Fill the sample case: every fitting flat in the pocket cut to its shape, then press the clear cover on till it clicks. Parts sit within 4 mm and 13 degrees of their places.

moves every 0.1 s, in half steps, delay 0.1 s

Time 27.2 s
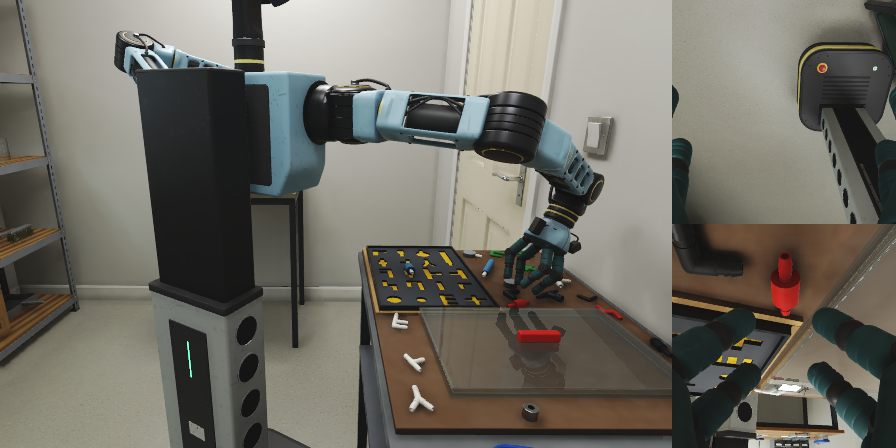C517 R597591448453587483533500406030t519477631i519523631m481522631r481478631e567513415 L433546585500600500586500448112t519566631i519434631m481434631r481566631e365475554

R480532491
R485530494
R491528495
R495522497
R498516498
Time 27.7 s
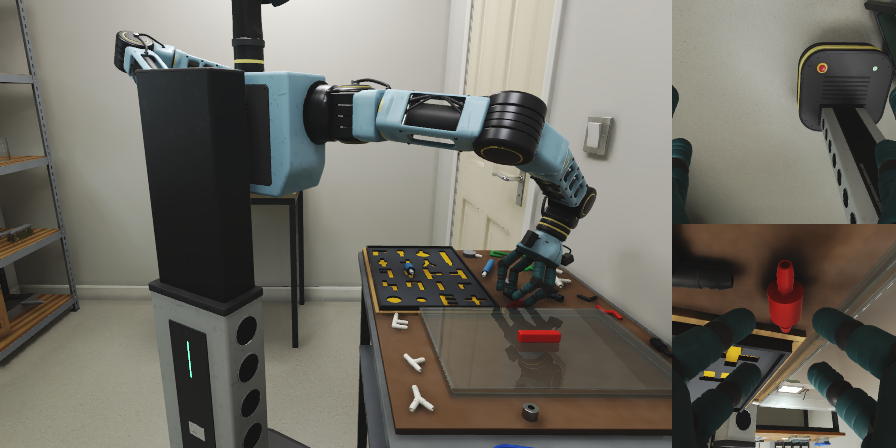C517 R593597447453586483533500406030t519477631i519523631m481522631r481478631e567513415 L433546585500600500586500448112t519566631i519434631m481434631r481566631e365475554

hold
hold
hold
hold
Rt500511500i500489500m500490500r500510500
Rt500503499i500495499m500495499r500505499
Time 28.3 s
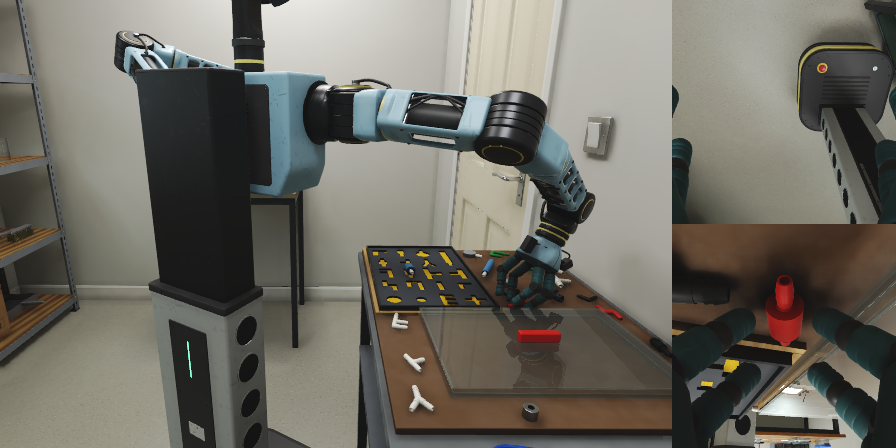C517 R593600447453587483533500406030t519477631i519523631m481522631r481478631e567513416 L433546585500600500586500448112t519566631i519434631m481434631r481566631e365475554

Rt500504500i500497500m500496500r500504500
Rt500505500i500495500m500495500r500505500
Rt500504500i500496500m500496500r500504500
Rt500501500i500499500m500498500r500502500
Rt500503499i500495498m500497499r500503499
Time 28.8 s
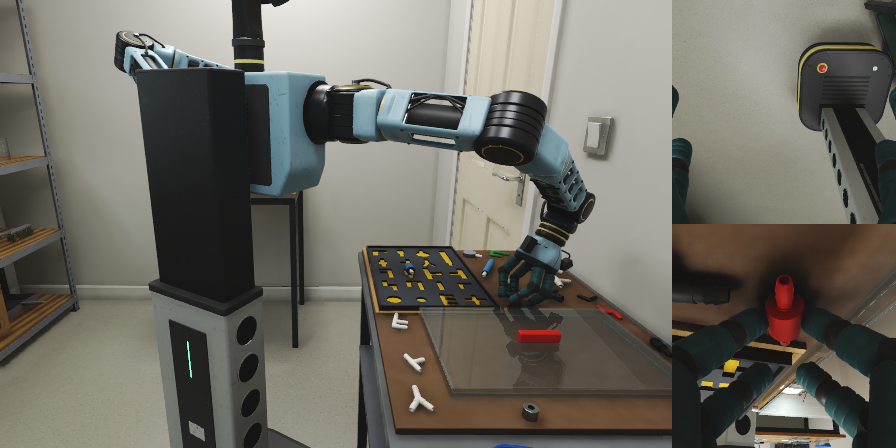C517 R593600447453587483533500406017t519484632i519517631m481514631r481486631e567513416 L433546585500600500586500448112t519566631i519434631m481434631r481566631e365475554

Rt500507497i500490496m500492497r500508497
Rt500509496i500487494m500489495r500511495
Ri500487495
Rt500508497i500486495m500494497
R498496500m500495498
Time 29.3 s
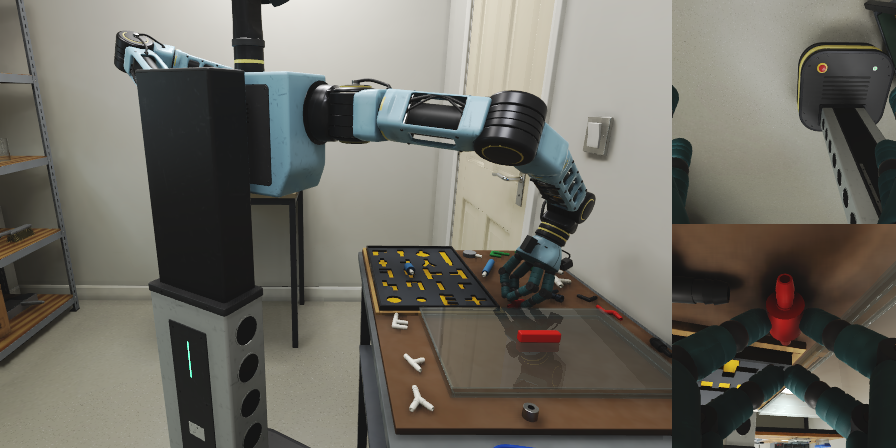C517 R593599447453587483533500406013t519486630i519516630m481506628r481494628e567513416 L433546585500600500586500448112t519566631i519434631m481434631r481566631e365474554

R498490500
R498482498
R496474499
R494464501
R487454508500494500500
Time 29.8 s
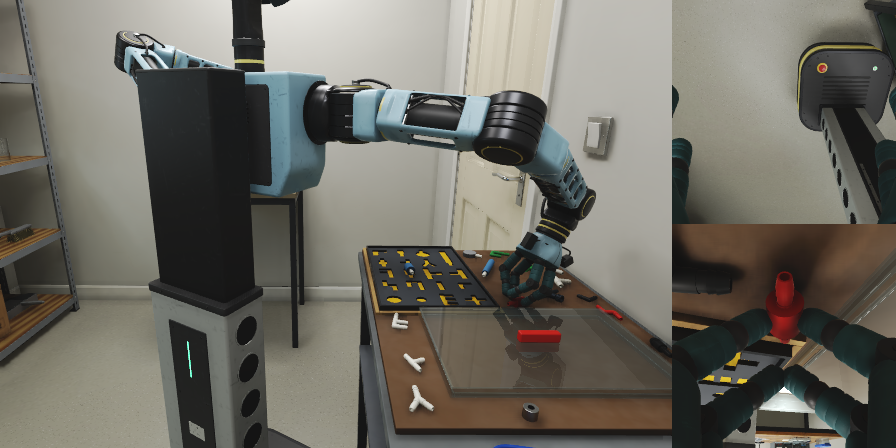C517 R593597447453587483533500406013t519486630i519515630m481506628r481494628e566513415 L433546585500600500586500448112t519566631i519434631m481434631r481566631e365475554

R475442519500484500500
R455442536500472500500
R431450557500456502500
R409466574500444502500
R394480589500434502500
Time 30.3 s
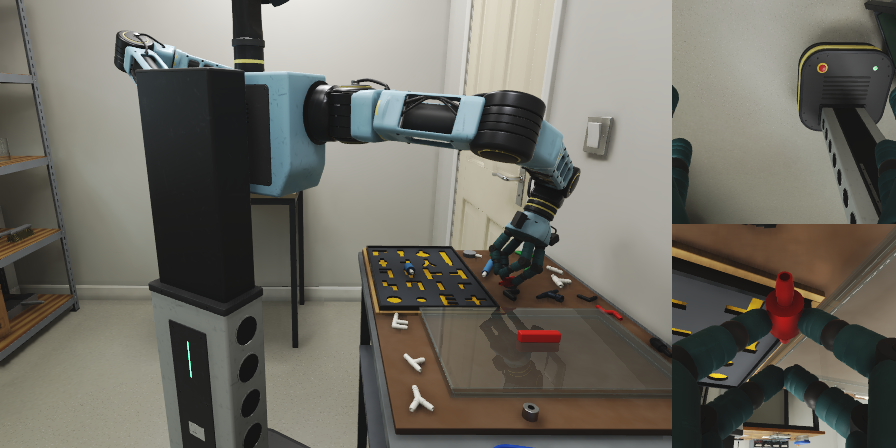C517 R588587452456587477546500411013t519486630i519515630m481506628r481494628e564512411 L433546585500600500586500448112t519566631i519434631m481434631r481566631e365474554

R383490597500430502500
R378496602500430502500
R376498603500430502500
R376500603500432502500e552496625
R376500603500434502500e546494650
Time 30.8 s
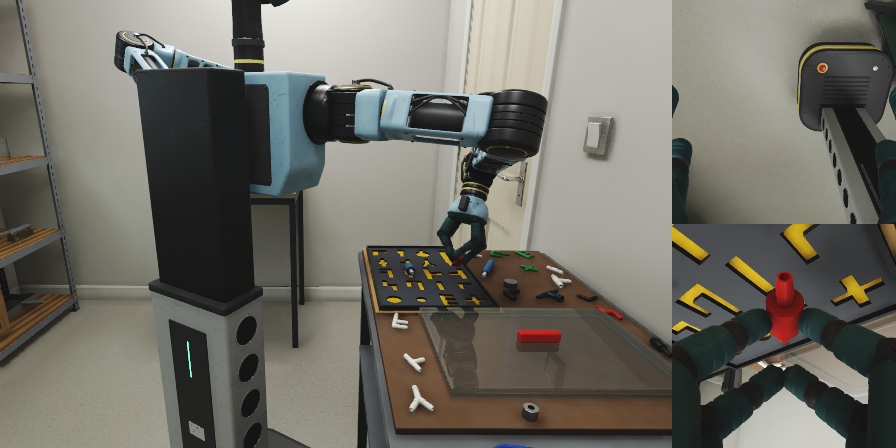C517 R566585471471587459581499442013t519486630i519515630m481506628r481493628e571512423 L433546585500600500586500448112t519566631i519434631m481434631r481566631e365474554

R376500605500436502500e535492668
R379500600500440502500e518494677
R384502595502444502500
R399510582502454502500
R420526565502464502500
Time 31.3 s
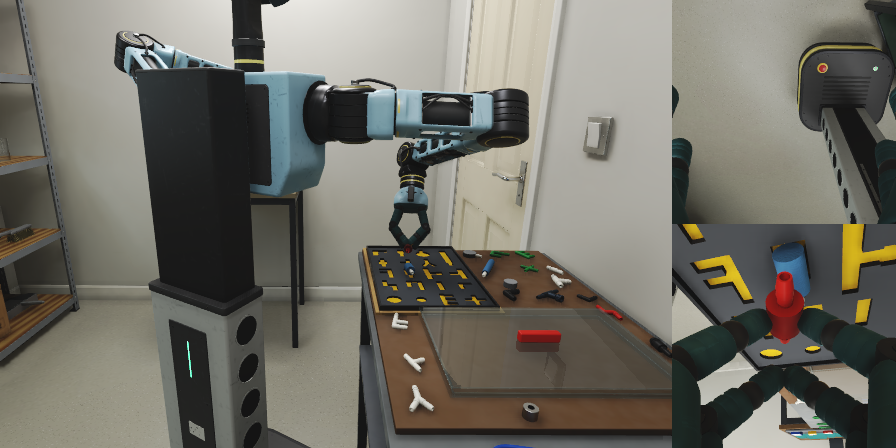C517 R543585493492586450598499483013t519486630i519515630m481506628r481493628e578511455 L433546586500600500586500448112t519566631i519434631m481434631r481566631e365474554

R445538544500476502500
R468540526
R484532511
R492520503502498502500
hold
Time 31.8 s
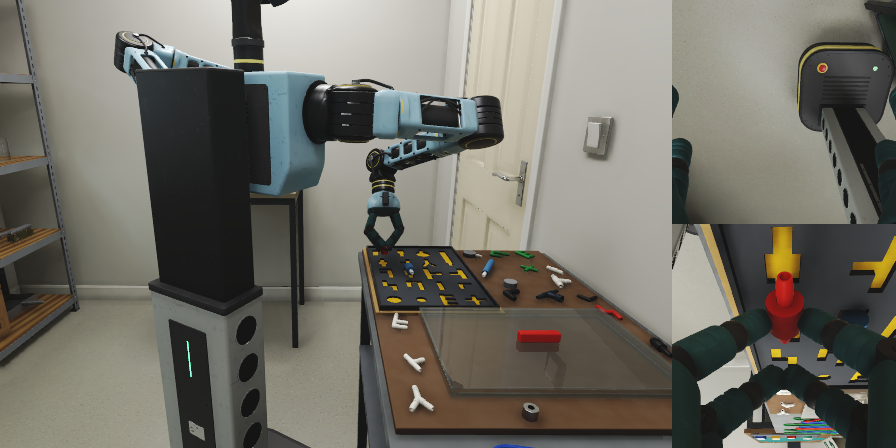C517 R532591502500586449600500500013t519486630i519515630m481506628r481493628e574514473 L433546586500600500586500448112t519566631i519434631m481434631r481566631e364474554

hold
hold
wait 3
R501498496
hold
hold
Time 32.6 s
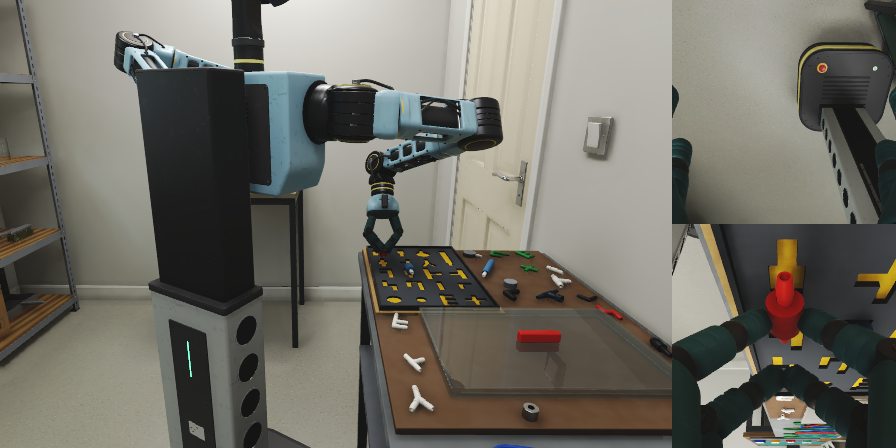C517 R532592502500586450600500500013t519486630i519515630m481506628r481493628e574515474 L433546586500600500586500448112t519566631i519434631m481434631r481566631e364474554

R502500498
hold
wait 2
R499504496
R499510496
R499516494
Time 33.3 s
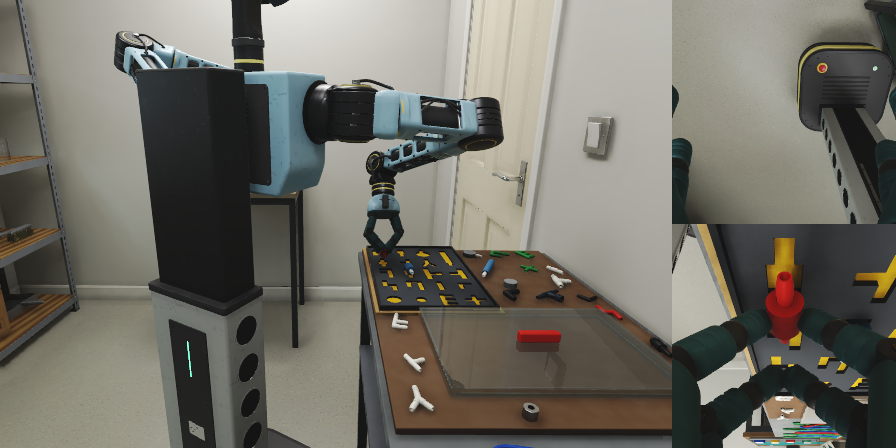C517 R532592502500586450600500500013t519486630i519515630m481506628r481493628e574515473 L433546586500600500586500448112t519566631i519434631m481434631r481566631e364474554

R499520494
R499520496
R500518498
R502512498
R500508498
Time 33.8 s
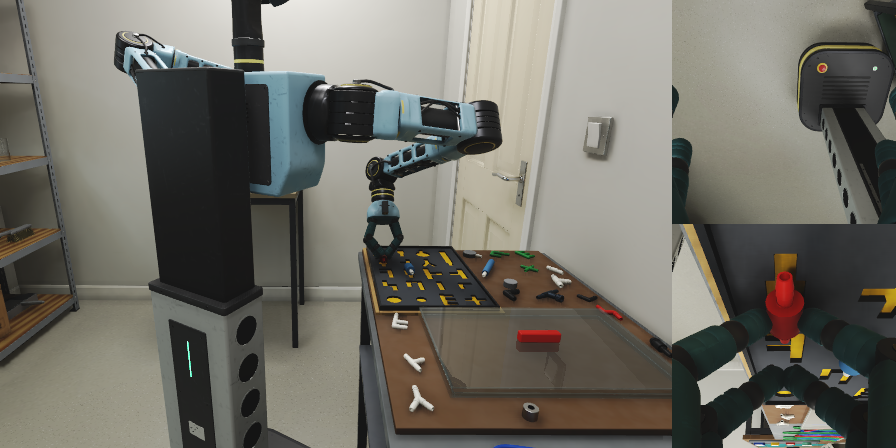C517 R532596502500586450600500500013t519486630i519515630m481506628r481493628e574516474 L433546586500600500586500448112t519566631i519434631m481434631r481566631e364474554

R500506498
hold
Rt500507498i500486494
hold
hold
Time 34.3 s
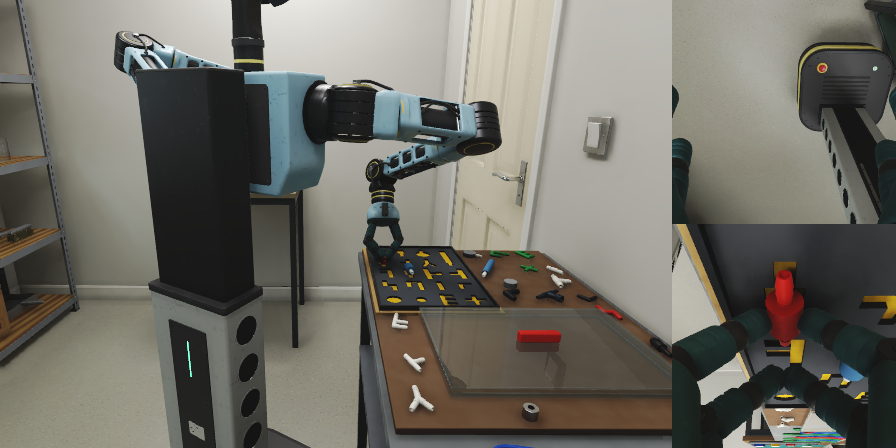C517 R532597502500586450600500500013t519486630i519515630m481506628r481493628e574517474 L433546586500600500586500448112t519566631i519434631m481434631r481566631e364474554

Rt500504499i500493498m500498499r500502499
Rt500501500i500501500m500501500r500501500
Rt500498500i500503500m500502500r500498500
Rt500496500i500504500m500504500r500496500
R502498498t500492500i500508500m500511501r500489501
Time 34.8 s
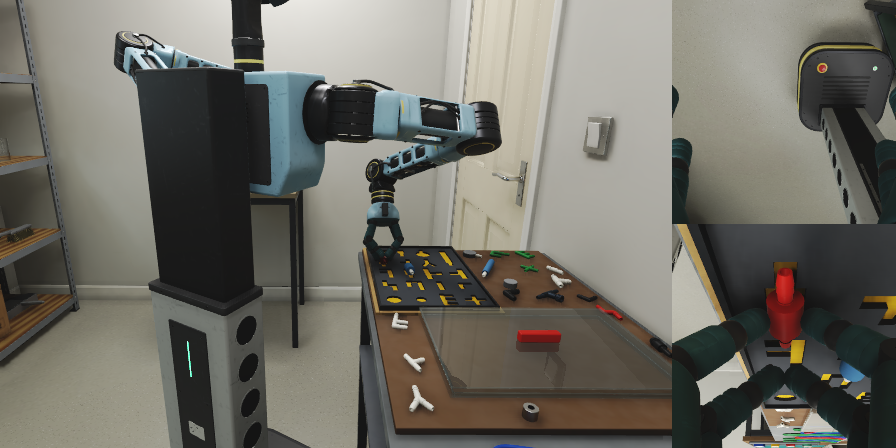C517 R532597502500587450600500500016t519485631i519517631m481508628r481493628e574517474 L433546586500600500586500448112t519566631i519434631m481434631r481566631e364474554

R502494498t500493500m500512502r500488502
R500486498i500504500m500511502r500489502
R500476498m500507502r500493502
R506460499500506500500r500495501
R517448503500516500500m500503501r500497501
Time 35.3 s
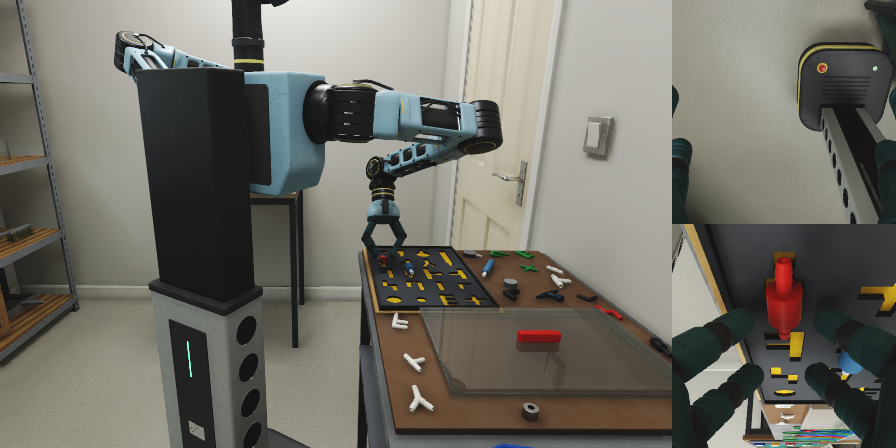C517 R532595502500587450600500500031t519477631i519524631m481521630r481479630e574516474 L433546586500600500586500448112t519566631i519434631m481434631r481566631e364474554

R541446511500536500500
R564454519500558500500e515474447
R590468527500578500500
R607484532500592500500
R618494536500598498500
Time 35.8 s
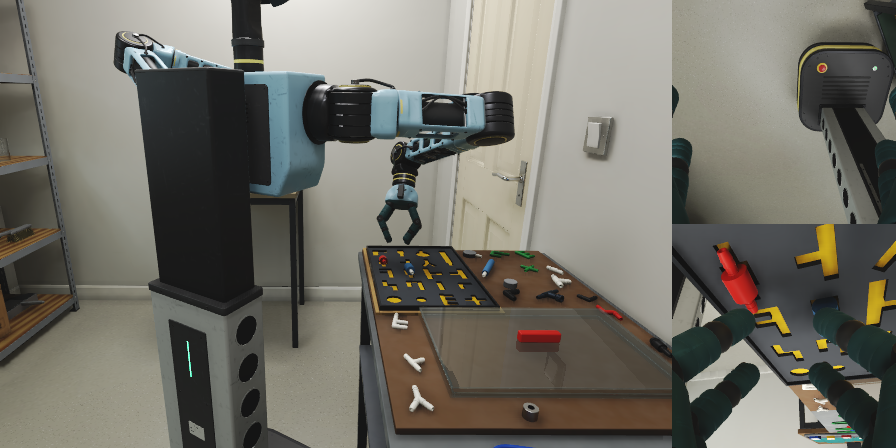C517 R543586505483587453594500467031t519477631i519524631m481523631r481477631e577512465 L433546585500600500586500448112t519566631i519434631m481434631r481566631e364475554

R622498538500600498500
R626500539502598498500
R629500541502598498500
R631500544502596498500
R631500544499594496500
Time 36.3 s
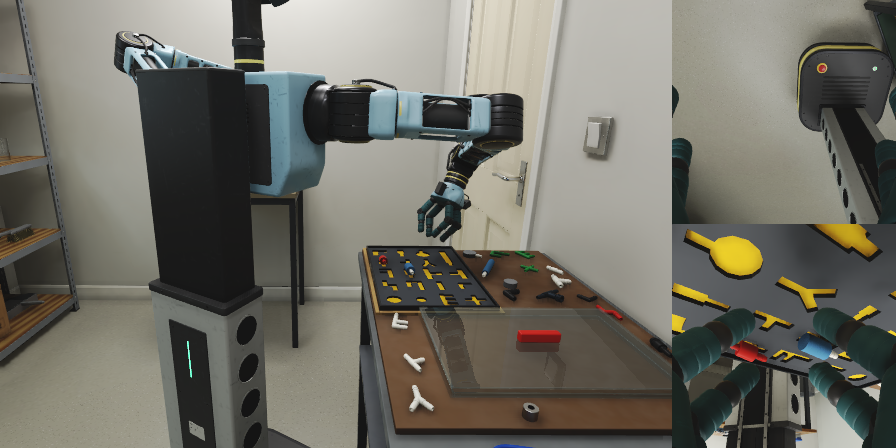C517 R568586514457587475551500414031t519477631i519524631m481523631r481477631e578512457 L433546585500600500586500448112t519566631i519434631m481434631r481566631e364475554

R627500543501586496500
R618502538501578496500
R601508533502564498500
R582516526500550498500
R554524517500534498500
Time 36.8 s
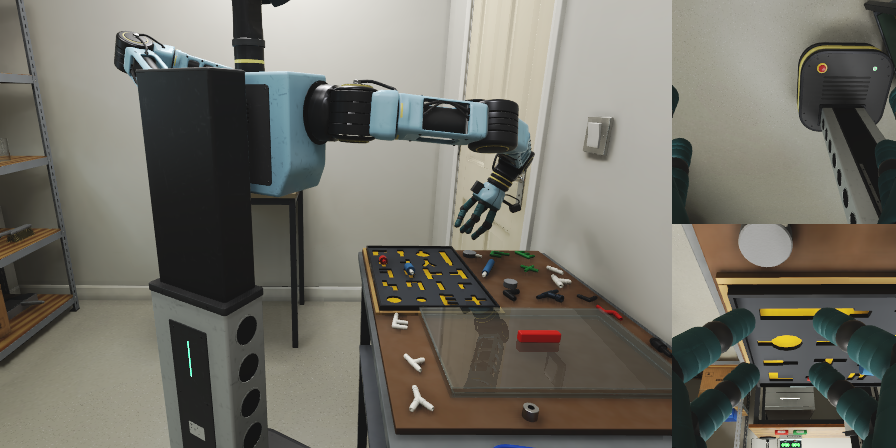C517 R592586522450587501497500400031t519477631i519524631m481523631r481477631e577515461 L433546585500600500586500448112t519566631i519434631m481434631r481566631e364475554

R530526511499520496500
R513520506
hold
hold
hold
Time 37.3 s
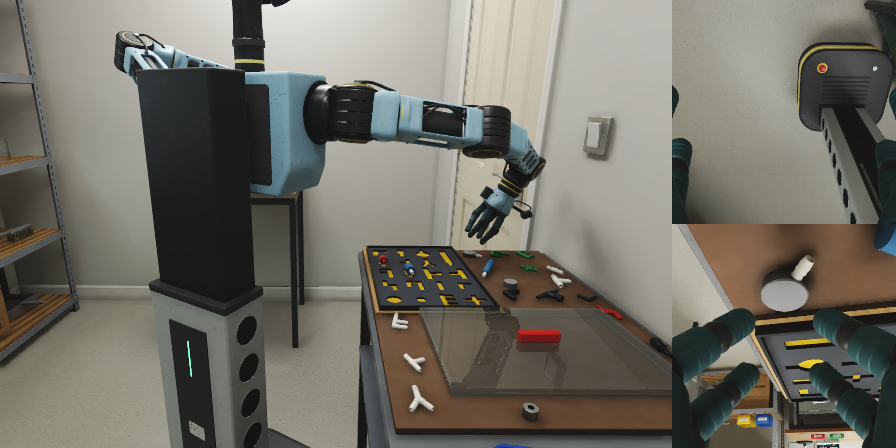C517 R598590525452587507485500401031t519477631i519524631m481523631r481477631e576518466 L433546585500600500586500448112t519566631i519434631m481434631r481566631e364475554

R498500498500500500500
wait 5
R496496499
hold
hold
hold
R492504499t500493500i500506500m500507500r500493500e498496500
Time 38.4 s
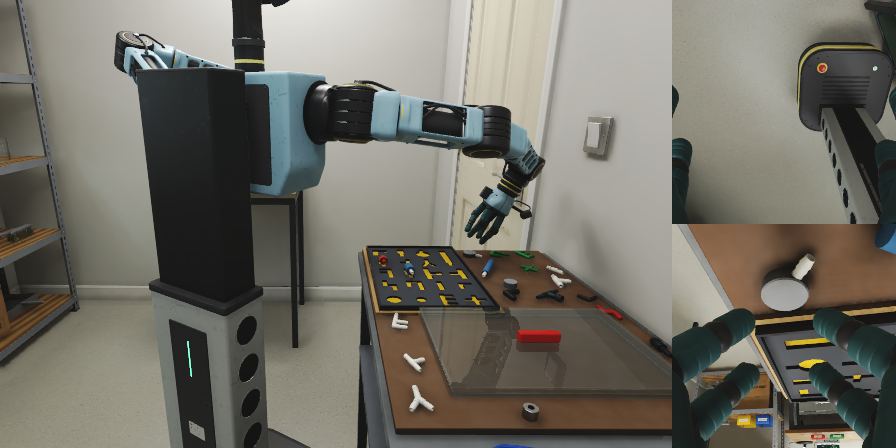C517 R598590525452587507485500401031t519477631i519524631m481523631r481477631e576518466 L433546585500600500586500448112t519566631i519434631m481434631r481566631e364475554

R484512499t500492500i500507500m500508500r500492500e500494498
R476520500e502502498
R472524501502498500500e501506494
R474530500e500510498
R476532500
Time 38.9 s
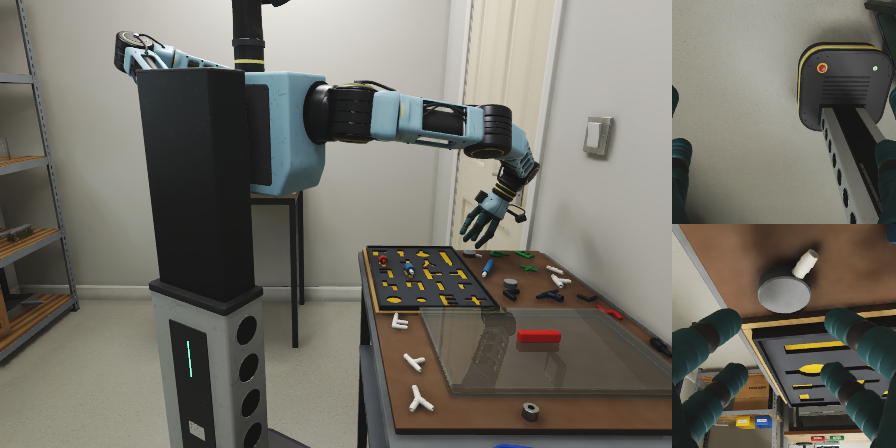C517 R594593525452587507486500401045t519469631i519530631m481531631r481469631e576518465 L433546585500600500586500448112t519566631i519434631m481434631r481566631e364475554

R482532499
R490528500
R494522499
R498516498
hold
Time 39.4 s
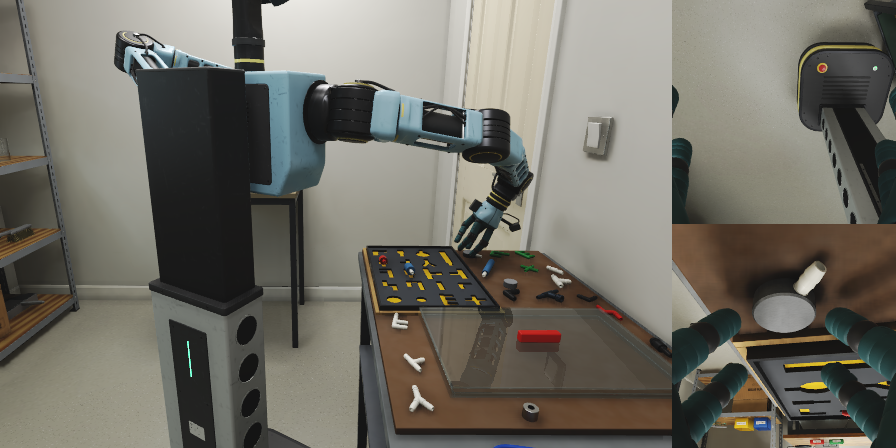C517 R592599525452587507486500401046t519469631i519531631m481531631r481469631e576520465 L433546585500600500586500448112t519566631i519434631m481434631r481566631e364474554

hold
R498500498
R498500498
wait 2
Rt500511500i500490500m500489500r500511500
Rt500503500i500496500m500495500r500505500
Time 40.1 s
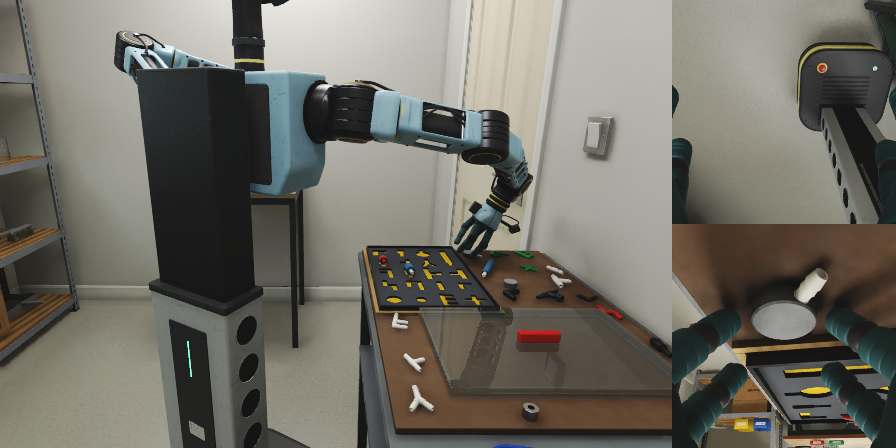C517 R592600525452587507486500401045t519469631i519530631m481531631r481469631e576521465 L433546585500600500586500448112t519566631i519434631m481434631r481566631e364474554

Rt500503500i500497500
Rt500505500i500496500m500495500r500505500
Rt500505500
Rt500499500i500499500
Rt500502499i500495499m500497499r500503499
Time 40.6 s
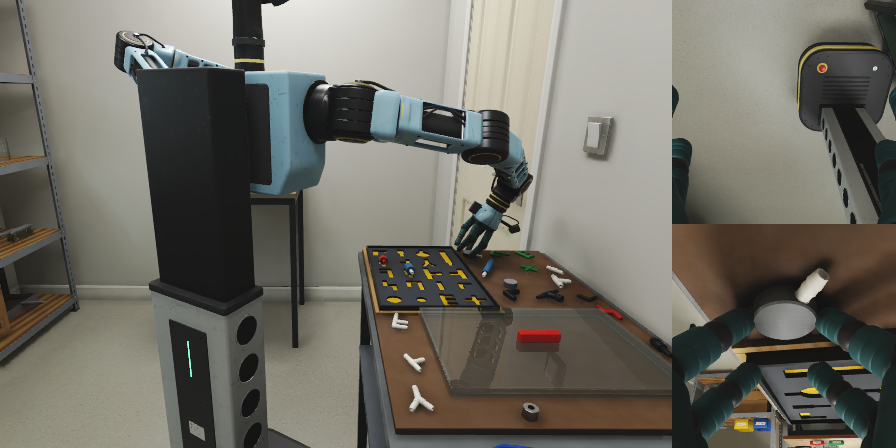C517 R592600525452587507486500401032t519476631i519525631m481522631r481478631e576521465 L433546585500600500586500448112t519566631i519434631m481434631r481566631e364474554

Rt500506498i500490497m500493497r500507497
Rt500509497i500487496m500490496r500510496
hold
R498496498t500509498i500486496m500494498r500506498
R498494498
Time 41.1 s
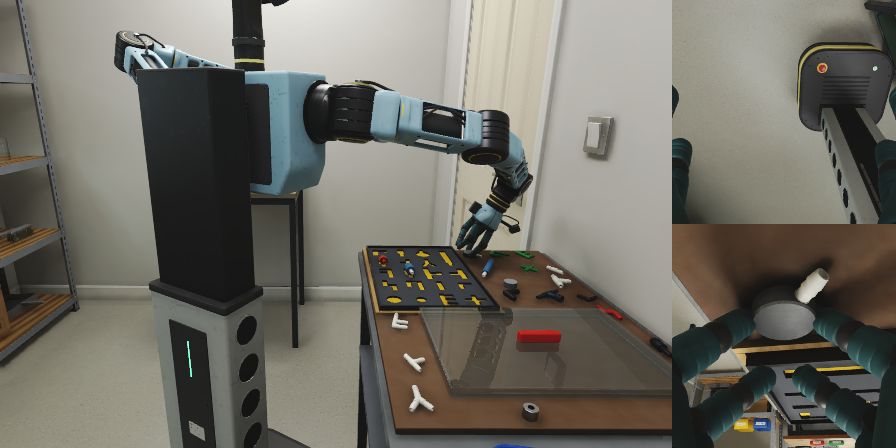C517 R592600525452587507486500401031t519477630i519524631m481512627r481488627e576521465 L433546585500600500586500448112t519566631i519434631m481434631r481566631e364474554

R500488498m500498500r500502500
R500482498
R498472498500498500500
R496464499500494500500
R489456496500482500500
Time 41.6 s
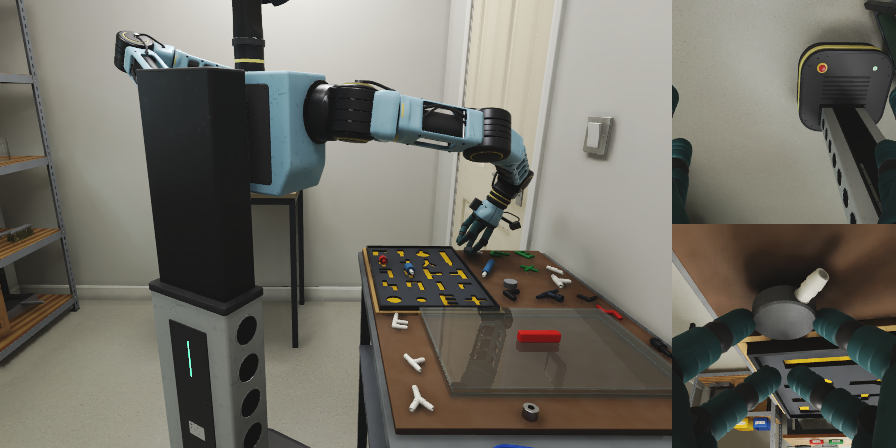C517 R592597525452588507487500401030t519477631i519524631m481510627r481490627e576519464 L433546585500600500586500448112t519566631i519434631m481434631r481566631e364474554

R481450493500464500500
R472452491500444500500
R464458490500424500500
R457470487498408500500
R451482486498396500500
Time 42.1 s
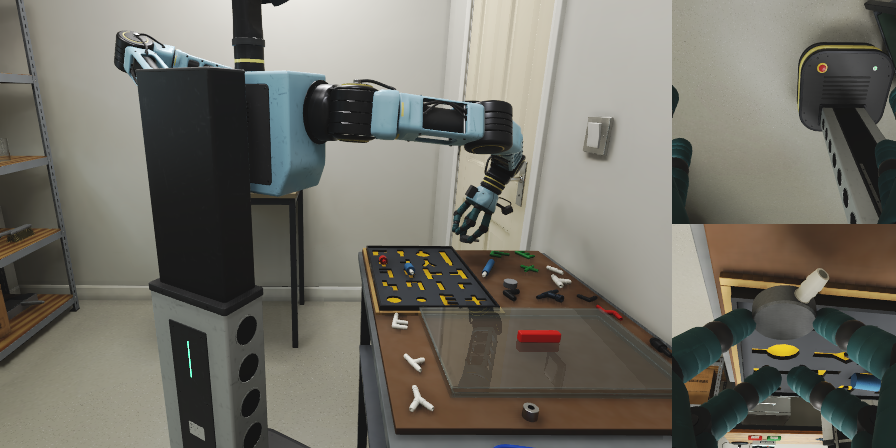C517 R587589524453588491520501402030t519477631i519524631m481509627r481491627e576516465 L433546585500600500586500448112t519566631i519434631m481434631r481566631e364474554

R449490485498390500500
R449496485498386502500e490486536
R449496485500386502500e493482530
R447498485500386500500
R445498487500386500500
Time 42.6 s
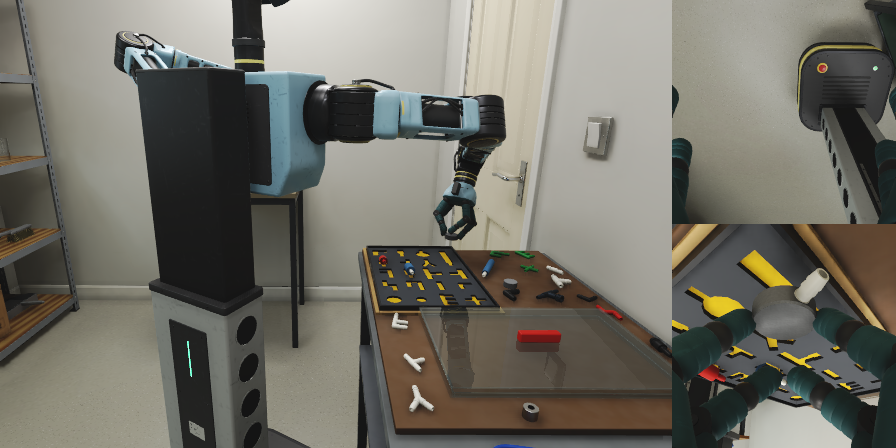C517 R577587520473588460583500444030t519477631i519524631m481509627r481491627e575513472 L433546585500600500586500448112t519566631i519434631m481434631r481566631e364475554

R445498487500386500500
R445498489498390500500
R446498491498396500500
R450504492500408500500
R458514493500424500500
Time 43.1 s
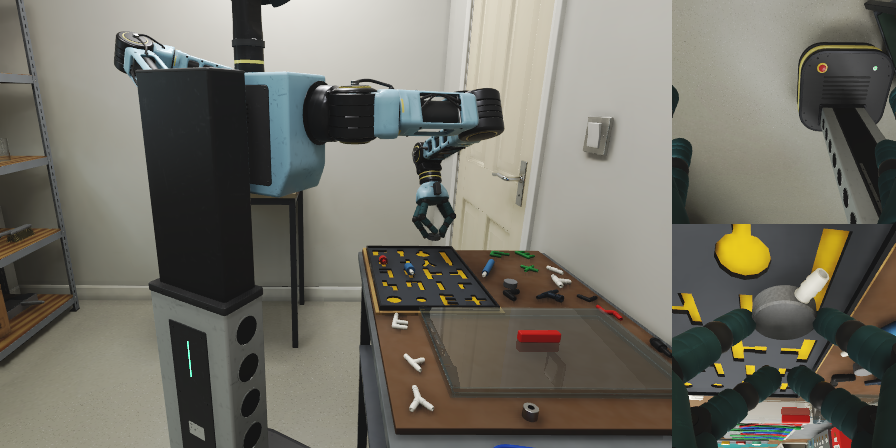C517 R568587518506587452599500512030t519477631i519524631m481509627r481491627e574510474 L433546585500600500586500448112t519566631i519434631m481434631r481566631e364475554

R469522495500444502500
R479528496500464502500e494502515
R487526496500480502500
hold
hold
